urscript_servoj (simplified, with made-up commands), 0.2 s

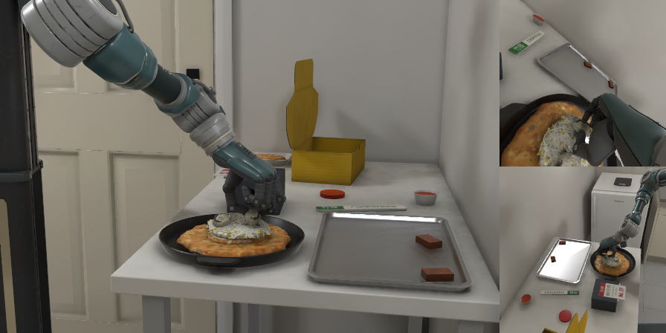R joints 22 65 -74 121 0 -65 95, 378 -235 50, 0 -1 -100, 96 -27 0, 8, tips 17 29 106, 18 62 108, 7 43 72, -9 41 65, -22 39 58. Torso joints 854. Base. Camera 288 -1330 369, 7 98 -20, 100 -7 0
servoj([0.3919, 1.1320, -1.2857, 2.1056, -0.0008, -1.1283, 1.6597])
rq_move(233)
set_thumb([0.017, 0.029, 0.106])
set_index([0.018, 0.062, 0.108])
set_middle([0.007, 0.043, 0.072])
set_ring([-0.009, 0.041, 0.065])
set_little([-0.022, 0.039, 0.058])
set_torso([0.854])
set_base([0.000, 0.000, 0.0000])

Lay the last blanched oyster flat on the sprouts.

servoj([0.3699, 1.1120, -1.2908, 2.0650, -0.0307, -1.1048, 1.6768])
rq_move(237)
set_index([0.018, 0.061, 0.108])
set_middle([0.007, 0.043, 0.073])
set_little([-0.021, 0.039, 0.058])
set_base([0.000, 0.000, 0.0001])
